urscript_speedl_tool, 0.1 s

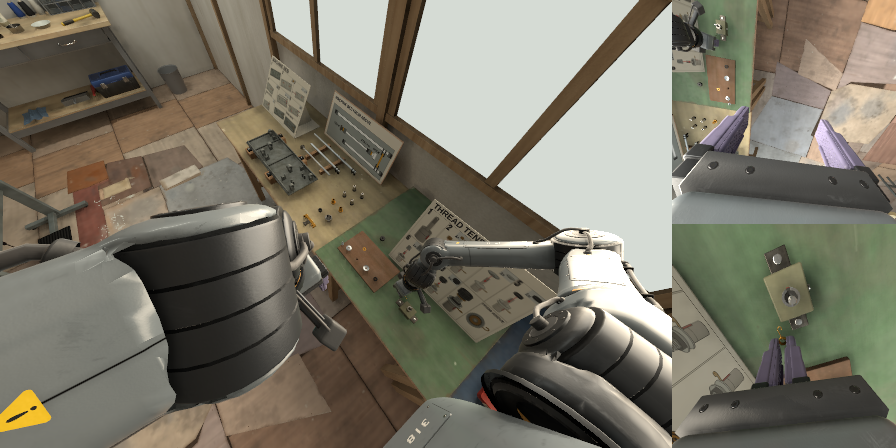R 249 851 207, 0 100 0, -90 0 -44, 10. L -70 389 79, 0 100 0, -80 0 -60, 94. Base. Camera 879, 0 86 51, 100 0 0

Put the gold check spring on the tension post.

speedl(in_tool([-0.012, -0.003, -0.019, 0.00, -0.01, -1.44]), a=5) # right
rq_move(233) # right
speedl(in_tool([0.000, 0.000, 0.000, 0.00, 0.00, 0.00]), a=5) # left
rq_move(0) # left
set_base([0.000, 0.000, 0.00])
